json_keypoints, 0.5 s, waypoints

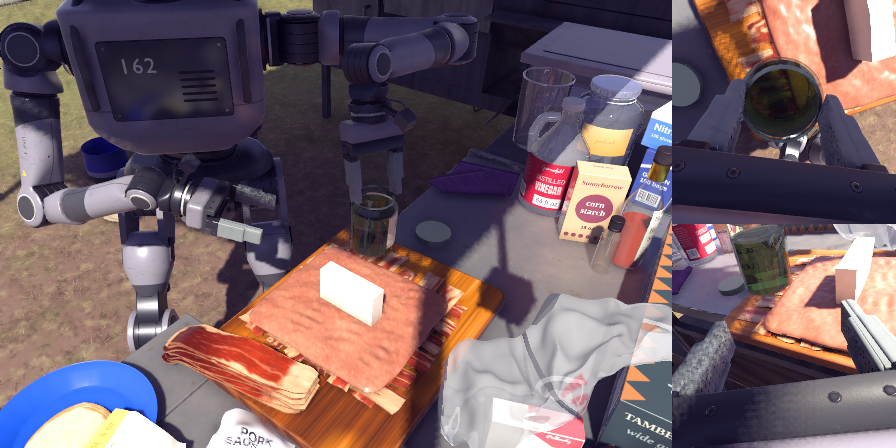R 337 151 118, 26 94 -21, 96 -27 0, 94. L 365 348 177, 26 6 -96, 28 -96 1, 65. Camera 1123 178 678, -80 11 -59, 13 99 0
{"right": {"points": [306.1, 38.3, 143.0, 282.5, 166.7, 118.0, 392.4, 136.3, 118.2]}, "left": {"points": [334.4, 340.5, 292.3, 377.1, 307.2, 177.2, 353.4, 388.7, 176.1]}}

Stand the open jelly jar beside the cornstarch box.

{"right": {"points": [306.2, 38.2, 143.1, 282.4, 166.5, 118.0, 392.3, 136.2, 118.3]}, "left": {"points": [347.9, 510.8, 294.9, 395.4, 510.8, 178.6, 339.0, 559.6, 179.5]}}
